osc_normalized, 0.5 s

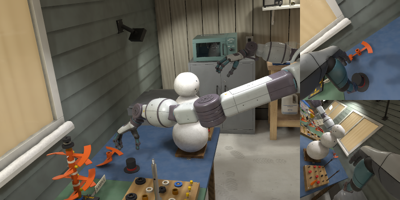R 723 -344 355, 46 32 -83, 33 80 49, 78, tips 21 9 153, 30 107 154, 6 107 154. L 932 467 118, 0 -1 -100, -94 -34 0, 82, tips 22 -7 153, 30 -109 155, 6 -109 154. Base. Camera -210 1607 914, 61 -73 -32, -79 -61 -10

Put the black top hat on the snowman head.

[0.000, 0.000, 0.000, 0.000, 0.000, 0.000, -0.31, 0.000, 0.000, 0.000, 0.000, 0.000, 0.000, 0.000, 0.000, 0.000, -0.029, 0.010, -0.538, -0.002, -0.009, 0.001, -0.38, 0.000, 0.000, 0.000, 0.000, 0.000, 0.000, 0.000, 0.000, 0.000, 0.000, 0.000, 0.000]
